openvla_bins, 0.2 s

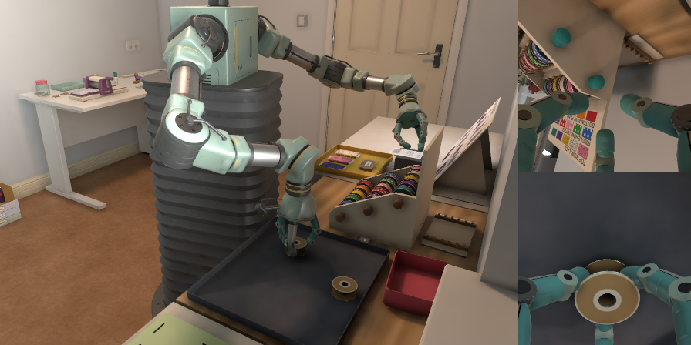R 90 184 1020, -1 92 39, 29 -37 88, 31, tips 0 -24 145, 21 12 145, -21 11 144. L 491 -90 1280, -3 85 -53, 71 39 58, 33, tips 0 25 146, 22 -12 146, -21 -12 146. Base. Camera 594, 1 -92 -39

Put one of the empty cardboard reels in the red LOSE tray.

136 114 119 126 131 126 30 128 128 128 128 128 128 128 128 128 128 128 128 128 128 128 61 128 128 128 128 128 128 128 128 128 128 128 128
